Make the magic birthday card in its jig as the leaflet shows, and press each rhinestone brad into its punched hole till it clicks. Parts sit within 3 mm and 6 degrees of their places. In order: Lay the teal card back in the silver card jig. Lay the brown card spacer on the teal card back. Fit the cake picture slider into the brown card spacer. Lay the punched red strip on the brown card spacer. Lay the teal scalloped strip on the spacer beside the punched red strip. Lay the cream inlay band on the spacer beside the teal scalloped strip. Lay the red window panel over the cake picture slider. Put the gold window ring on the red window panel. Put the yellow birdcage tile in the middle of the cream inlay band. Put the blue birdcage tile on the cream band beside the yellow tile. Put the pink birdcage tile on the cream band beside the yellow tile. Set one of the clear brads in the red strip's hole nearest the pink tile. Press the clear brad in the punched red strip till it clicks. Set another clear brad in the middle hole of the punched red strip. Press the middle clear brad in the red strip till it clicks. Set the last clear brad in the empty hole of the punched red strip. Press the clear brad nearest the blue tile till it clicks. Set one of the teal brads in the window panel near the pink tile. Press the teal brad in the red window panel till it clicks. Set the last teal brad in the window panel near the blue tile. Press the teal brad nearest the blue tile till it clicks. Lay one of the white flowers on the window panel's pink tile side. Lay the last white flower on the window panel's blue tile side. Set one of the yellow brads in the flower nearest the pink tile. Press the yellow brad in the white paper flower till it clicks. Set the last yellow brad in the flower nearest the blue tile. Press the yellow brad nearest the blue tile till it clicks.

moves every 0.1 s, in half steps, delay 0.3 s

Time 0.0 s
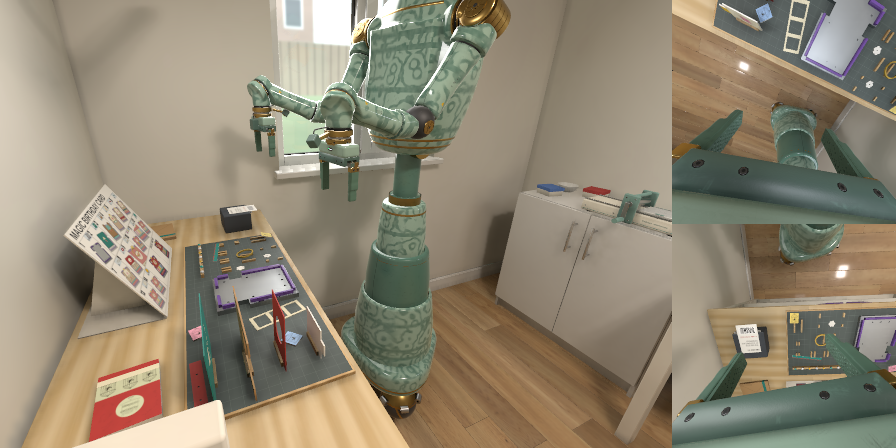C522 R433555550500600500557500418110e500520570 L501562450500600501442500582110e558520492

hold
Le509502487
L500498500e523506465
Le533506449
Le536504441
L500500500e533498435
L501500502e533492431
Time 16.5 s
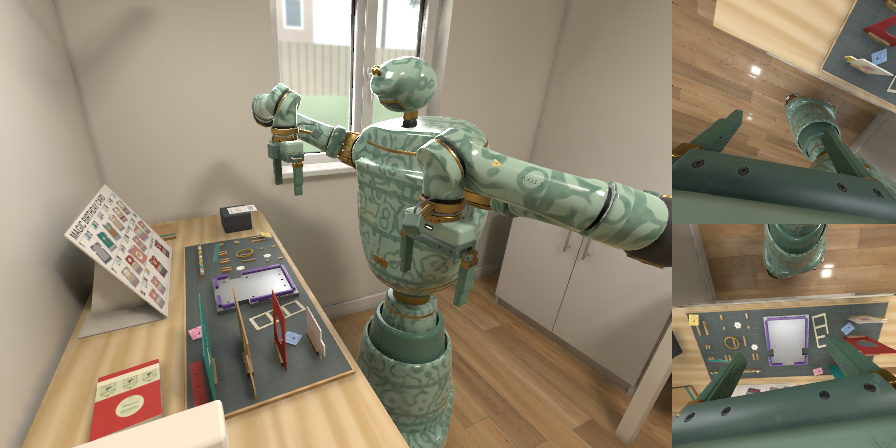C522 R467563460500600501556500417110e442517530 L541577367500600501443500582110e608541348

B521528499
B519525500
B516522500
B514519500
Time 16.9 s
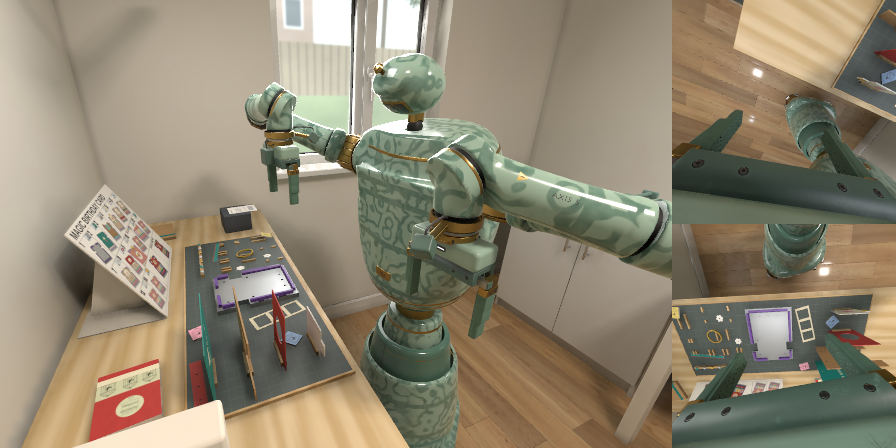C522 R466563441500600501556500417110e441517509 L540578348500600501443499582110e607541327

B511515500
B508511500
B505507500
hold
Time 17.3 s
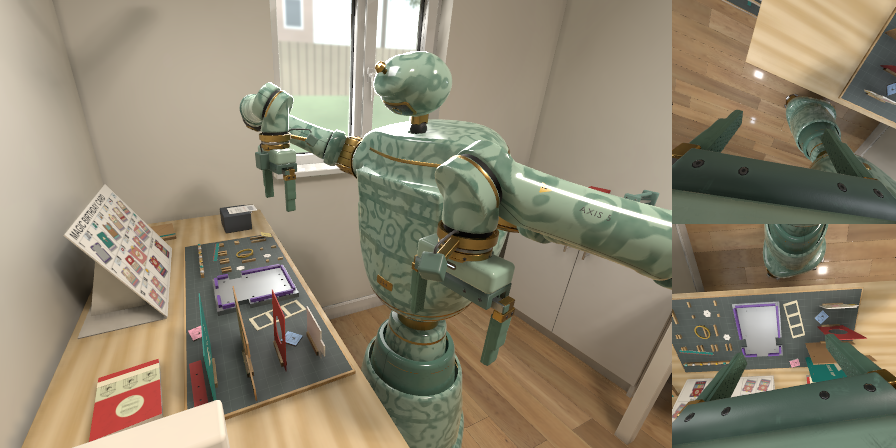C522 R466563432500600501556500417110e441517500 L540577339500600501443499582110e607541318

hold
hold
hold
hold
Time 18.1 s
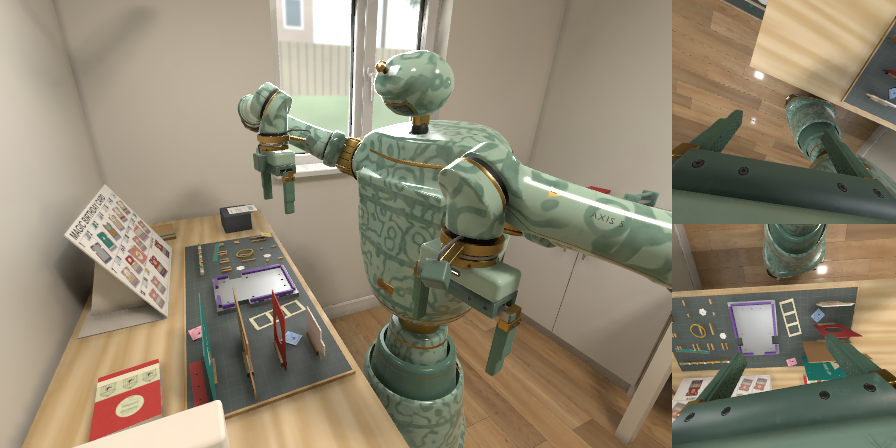C522 R466563429500600500555500417110e441517496 L540577336500600501443500582110e607541314

R484524452498536496500
R483524451498536496494
R483524451498536496500
R481524451498538496493
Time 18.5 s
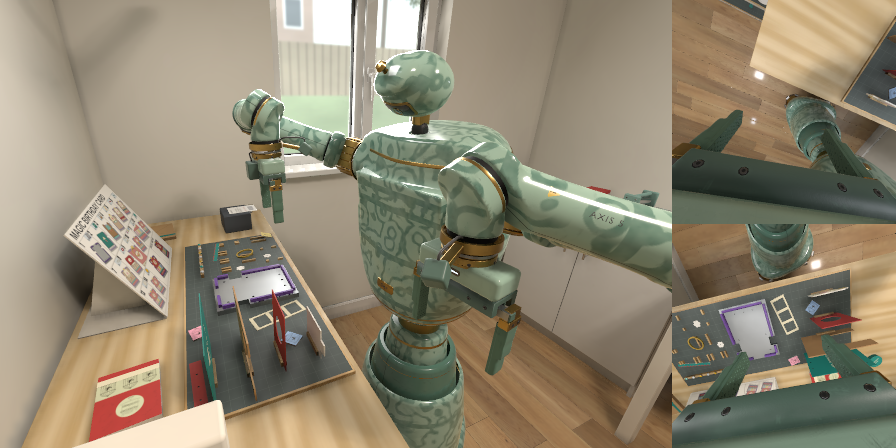C522 R463566421502600500538499408100e440519491 L540577336500600501443500582110e607541314

R481524451498538496500
R483522451498536496494
R484522452498536496500
R484522452497536499493
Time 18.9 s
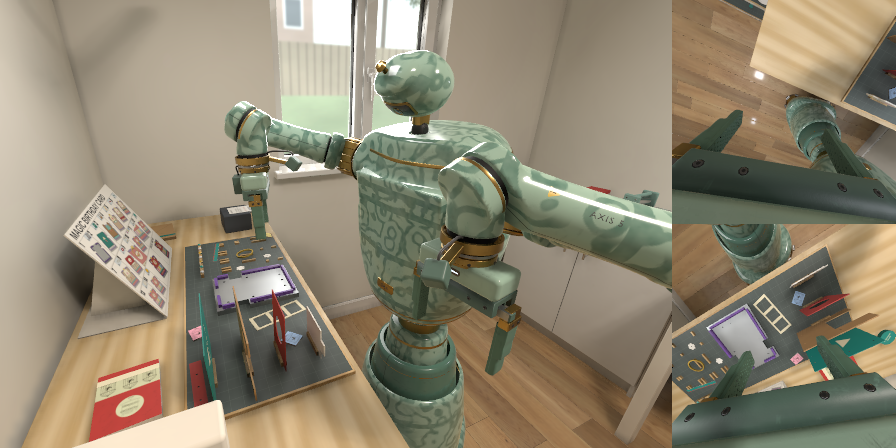C522 R459572411505600498512498401087e439523483 L540577336500600501443500582110e607541314

R483524451497536499500
R483524451498536496494
R483524451498536496500
R481522451496536497493
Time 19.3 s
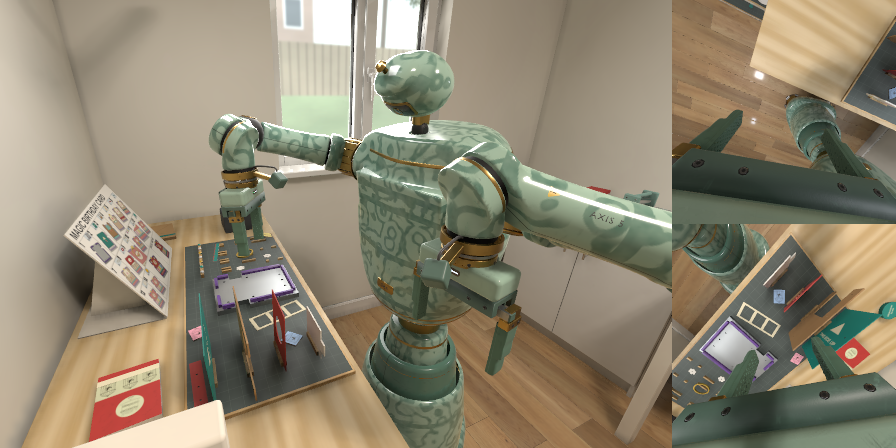C522 R455577400506600496485497401074e438527475 L540577336500600501443500582110e607541314

R484522452496538497500
R484522452498538496494
R483524451498536496500
R483524451498536496493
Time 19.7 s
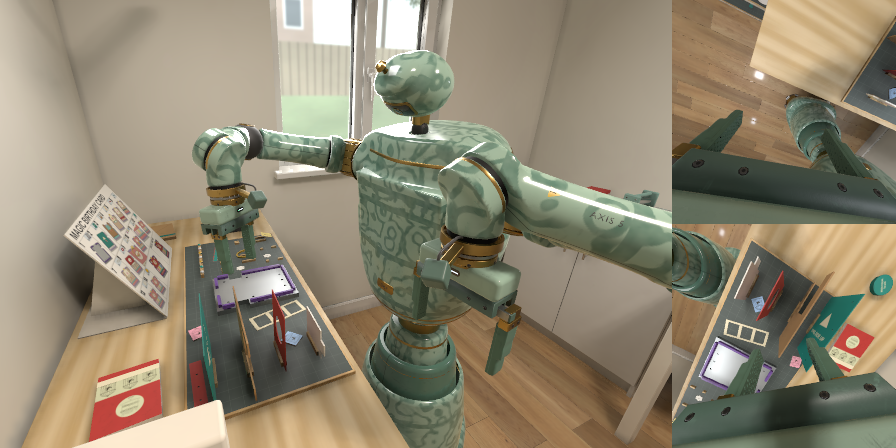C522 R451582389508599492456497410061e440533465 L540577336500600501443500582110e607541314

R481522451496536497500
R481522451496536497494
R484524452499536498500
R483524451499536498493
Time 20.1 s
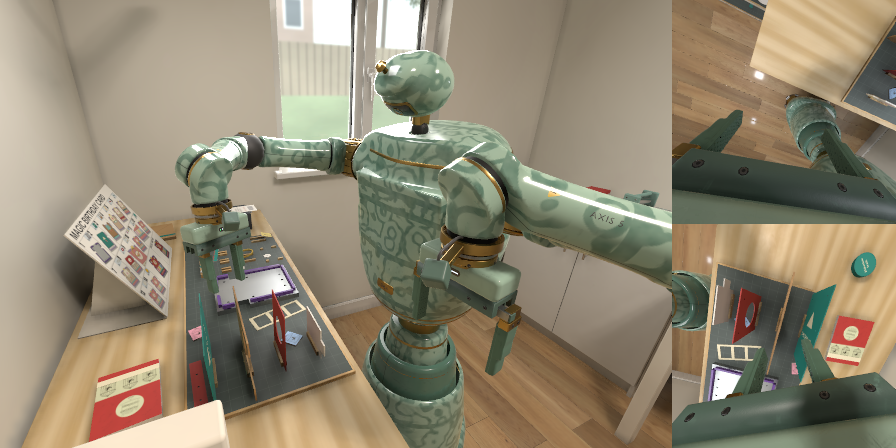C522 R447587378509599490434498425048e442537457 L540577336500600501443500582110e607541314

R483522451496538497500
R482520453496536497491
R486518462499528498500
R491512471499520498500
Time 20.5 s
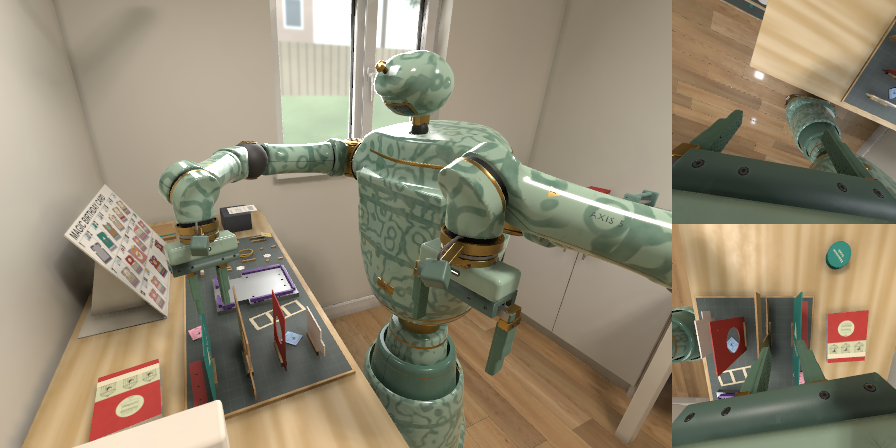C522 R444592369508599487418499442035e445540450 L540577336500600501443500582110e607541314

R495506485
R498500496498504501500
hold
hold
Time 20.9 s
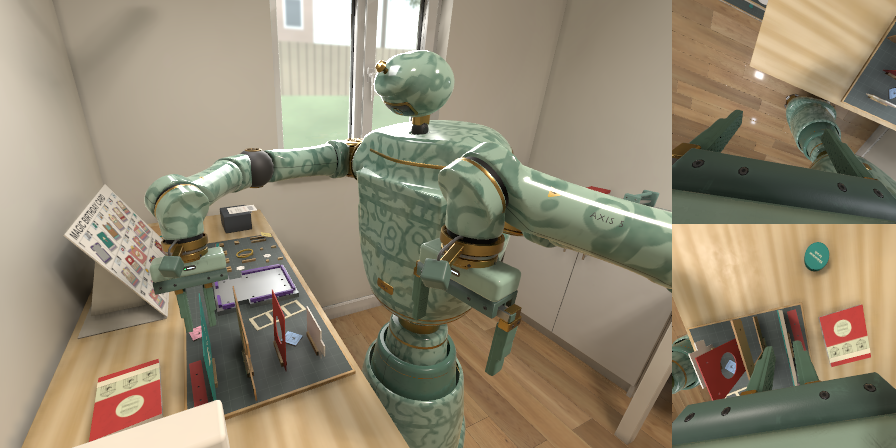C522 R442596362507599485409501459026e450543442 L540577336500600501443500582110e607541314

hold
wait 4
R503510501
R504522500
R504528500
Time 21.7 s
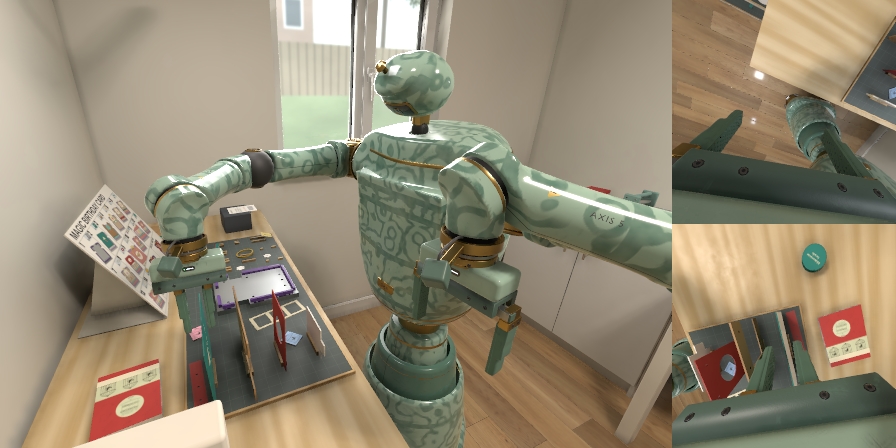C522 R441596362507599485409500459026e450543442 L540577336500600501443500582110e607541314

R503526501
R501522502
R500514500
R500506500
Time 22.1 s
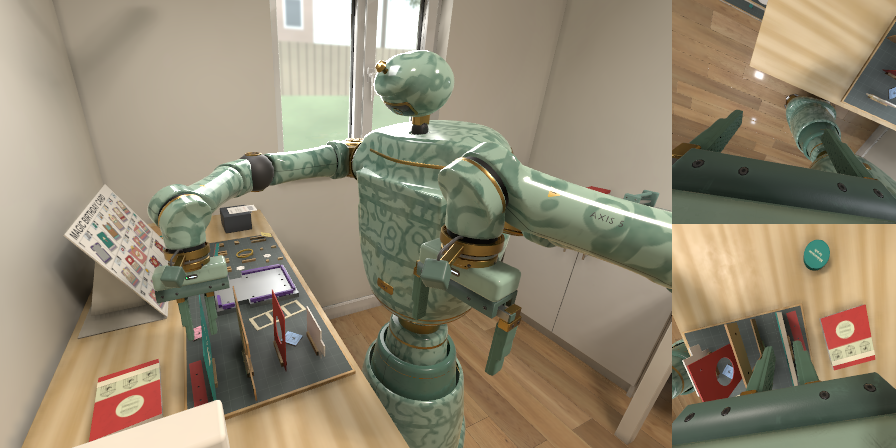C522 R442601361507599485409500459026e450546442 L540577336500600501443500582110e607541314

hold
hold
R501498502500500500474
hold
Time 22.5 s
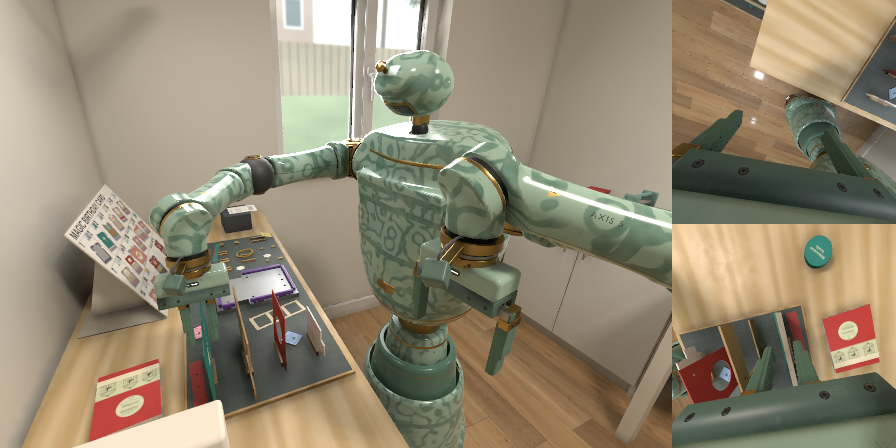C522 R442603361507599485409500459026e450547442 L540577336500600501443500582110e607541314

hold
hold
hold
hold
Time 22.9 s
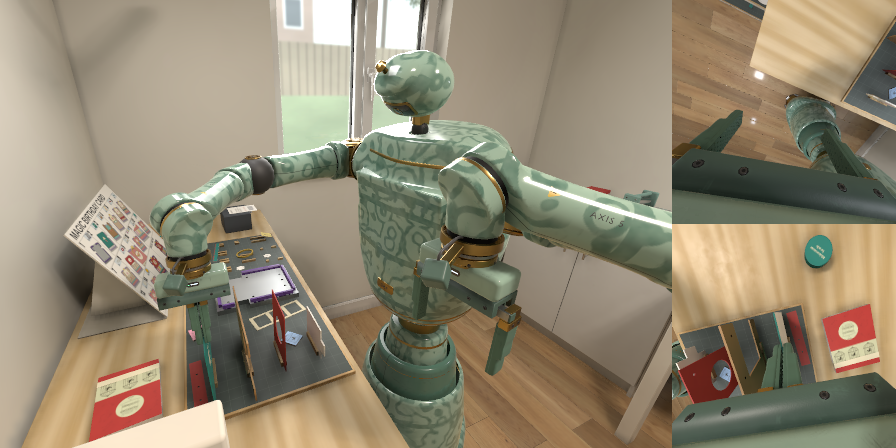C522 R442603361507599485409500459001e450547442 L540577336500600501443500582110e607541314

R500490500
R500478500
R498466505498502501500
R495458513497506499500
R488460530496516495500
R482464544495524494500e465500557
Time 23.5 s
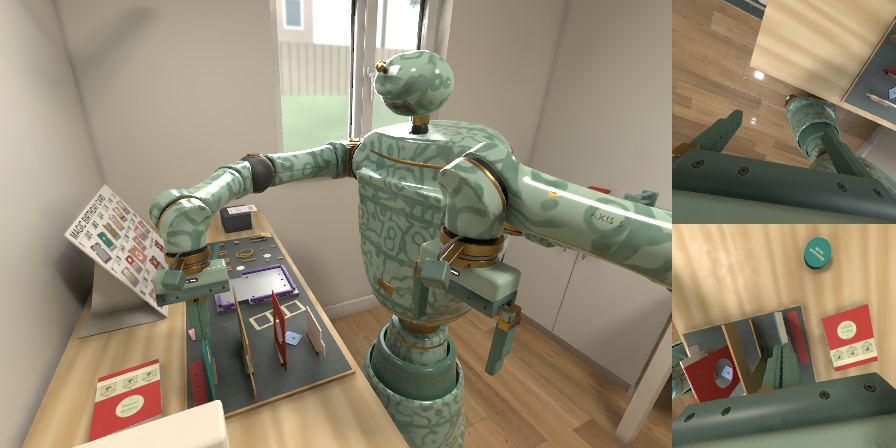C522 R442600361507599485409500459001e450546442 L540577336500600501443500582110e607541314

R474470557494530492500e461508572
R472472562493534490500e462506578
R473474564492534488500
R473474564492534488500
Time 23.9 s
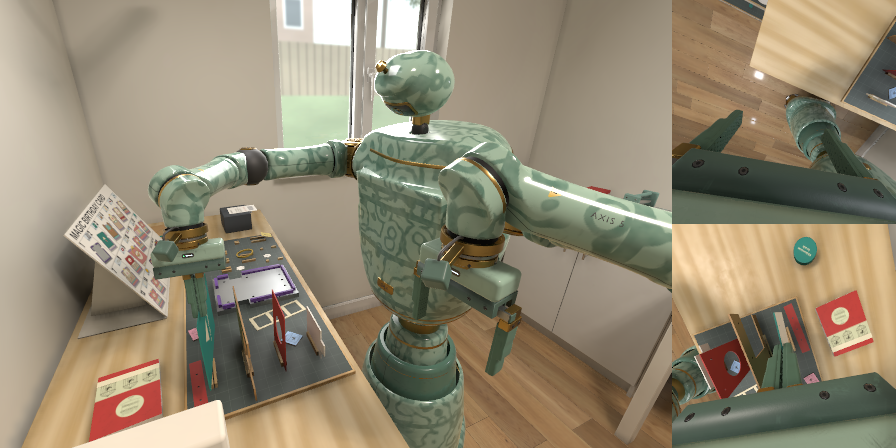C522 R439592368508598480404502472001e445544449 L540577336500600501443499582110e607541314

R473474564492534488500
R473474564493534490500
R475474563493534490500
R475474563492534488500
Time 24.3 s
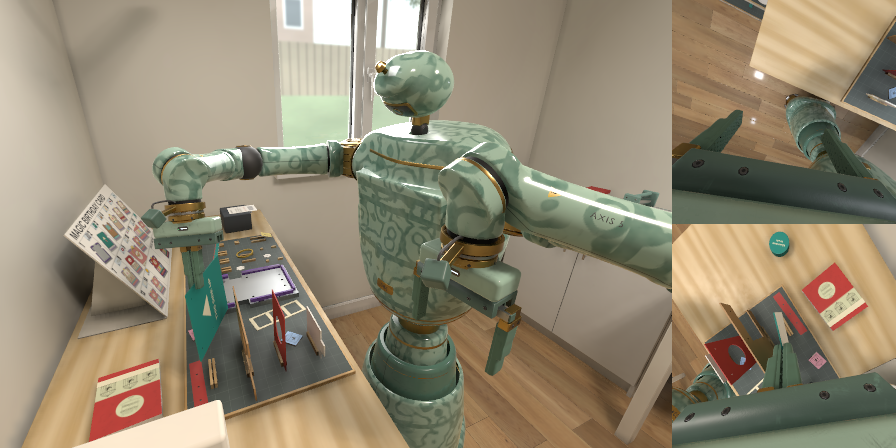C522 R433587381509596472400508496001e438545466 L540577336500600501443499582110e607541314

R479482563494534487500
R485492565493534486500
R492504566492532484500
R499516567494530483500
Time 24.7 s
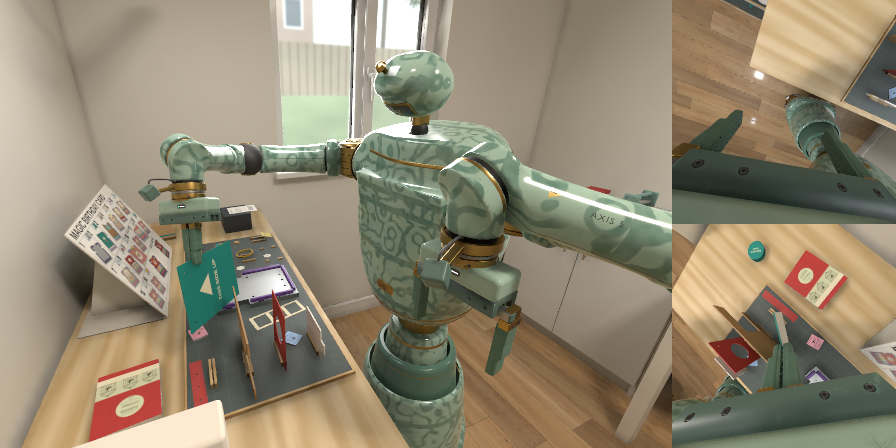C522 R428582395508593464403517520001e435546483 L540577336500600501443499582110e607541314

R504524567494530483500
R505528566493530481500
R508528567493530481500
R506528568493530481500
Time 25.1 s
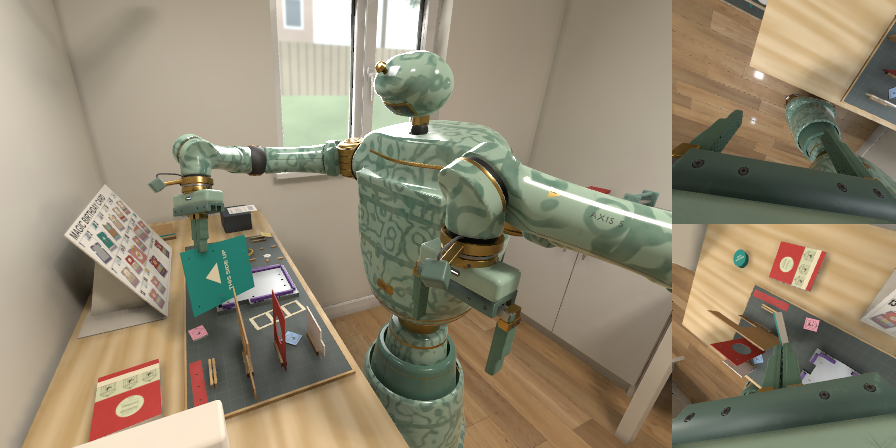C522 R426583408509590457413529541001e436551499 L540577336500600501443499582110e607541314

R508528567493530481500
R508528567493530481500
R508528567493530481500
R506528568491532482500
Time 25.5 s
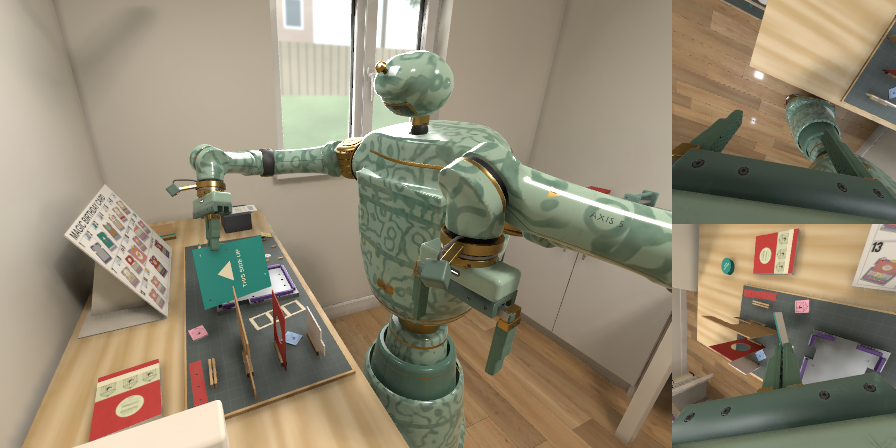C522 R427590424511585449431544558001e443557521 L540577336500600501443499582110e607541314

R506528568491532482500
R507526565493530481500
R506520553495522485500
R505514538497516488500
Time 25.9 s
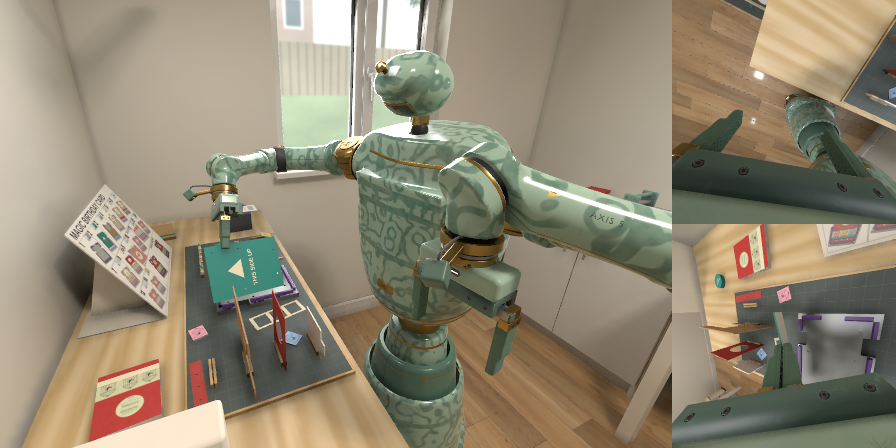C522 R429596436509581442450554568001e450556533 L540577336500600501443499582110e607541314

R502508519
hold
R501500502500500500500
hold
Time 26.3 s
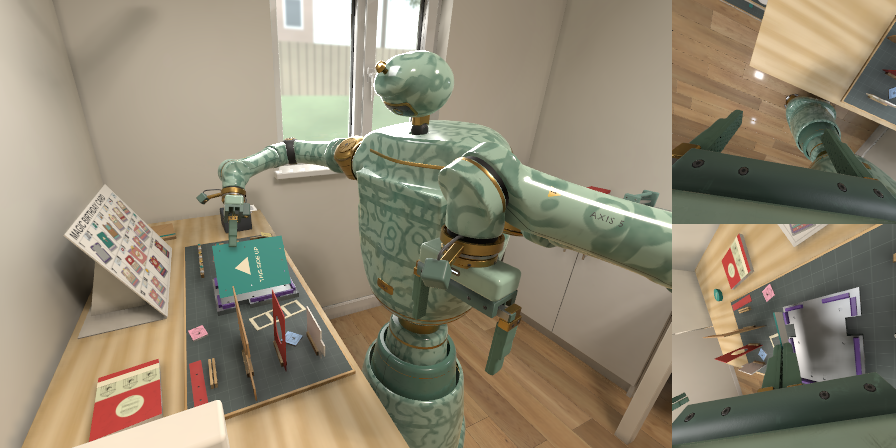C522 R430600446508578438467561572001e459551545 L540577336500600501443499582110e607541314

hold
R500506500
R502512499499500498500
R502518499
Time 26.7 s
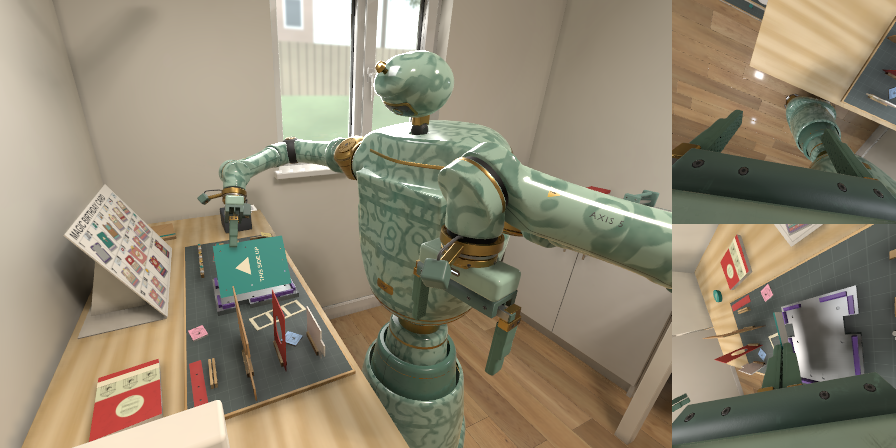C522 R430600447508578438467561572001e459550545 L540577336500600501443500582110e607541314

R502520499
R502518499
R501514497
R500508500
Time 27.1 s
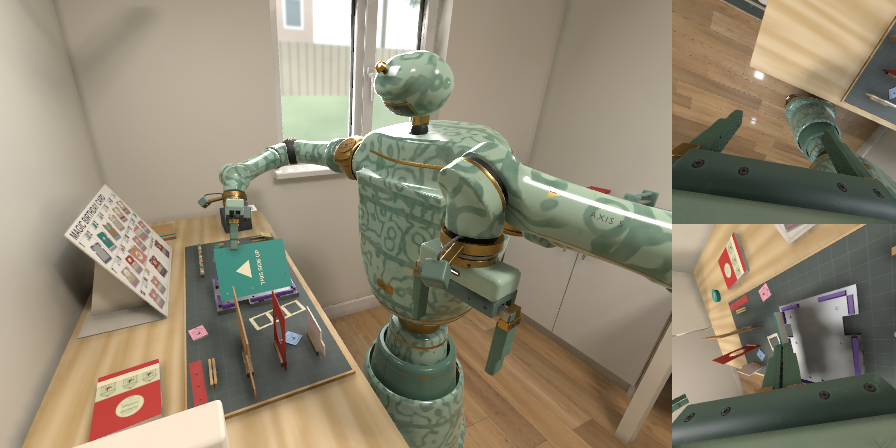C522 R430603447509578438468562572001e459551544 L540577336500600501443500582110e607541314

R500506500500500500525
hold
hold
hold
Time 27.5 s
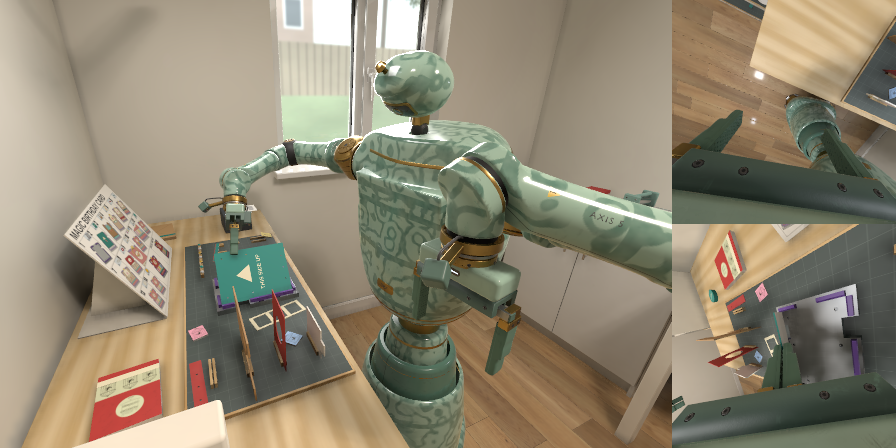C522 R430606446509578438468561572001e459552544 L540577336500600501443500582110e607541314

R501500502
R499506507
R495516513
R492528520
R490538525
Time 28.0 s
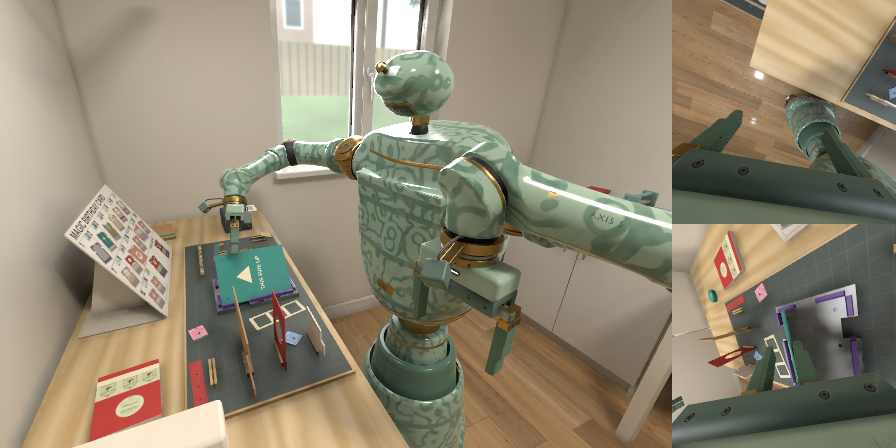C522 R430606446509578438468562572026e459552544 L540577336500600501443500582110e607541314

R489544528
R490546525
R493544521
R494540516
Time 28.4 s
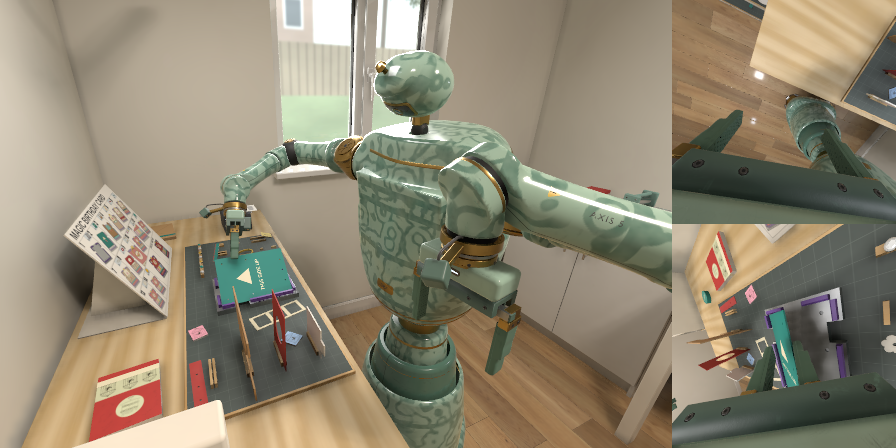C522 R428614451509578438468562572026e460552545 L540577336500600501443500582110e607541314

R496536511
R495532509
R497526508
R497520508
